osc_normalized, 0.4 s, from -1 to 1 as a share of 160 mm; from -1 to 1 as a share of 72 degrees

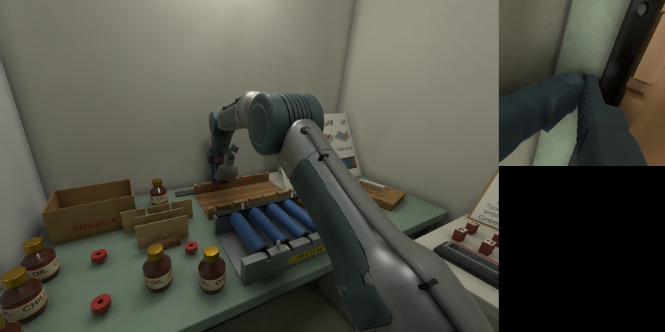R 814 -66 16, 27 -1 -96, -96 3 -27, 1. Base. Camera 60 212 377, 82 -46 -34, -48 -88 3

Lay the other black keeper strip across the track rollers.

[-0.016, 0.004, 0.045, 0.002, 0.060, 0.000, 0.87, 0.000, 0.000, 0.000]
